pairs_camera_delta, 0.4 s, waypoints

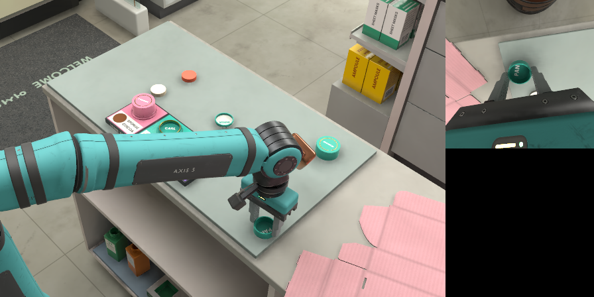R 90 158 1212, -2 70 72, -77 -47 44, 47. Base. Camera 1014, 2 -70 -72

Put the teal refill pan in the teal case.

position x=-2 y=-23 z=-19 rotation rx=+0.1 ry=+0.1 rz=-0.1 grip=-5 | base forward=+0 left=+0 turn_left=+0.0
